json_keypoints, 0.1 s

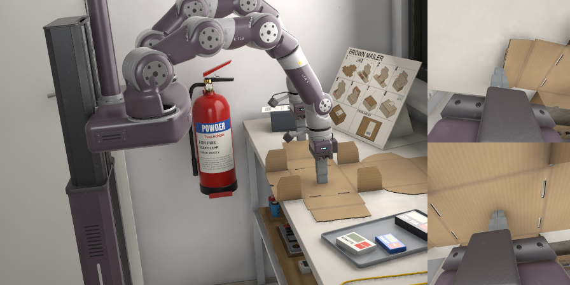R 499 -20 15, 1 0 -100, -1 -100 0, 0. L 495 257 56, 1 1 -100, 0 -100 -1, 0. Base. Camera 160 -1659 676, 2 95 -30, 99 -6 -10
{"right": {"points": [498.1, -20.1, 134.8, 498.9, -10.0, 14.8, 498.7, -30.0, 14.8]}, "left": {"points": [493.1, 255.8, 176.4, 494.6, 247.3, 56.3, 494.6, 267.3, 56.5]}, "base": [0.0, 0.0, 0.000]}

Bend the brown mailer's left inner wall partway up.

{"right": {"points": [497.3, -21.3, 122.3, 497.8, -8.7, 2.3, 497.6, -33.7, 2.3]}, "left": {"points": [491.9, 243.0, 187.6, 494.3, 226.6, 68.3, 494.3, 247.0, 67.3]}}
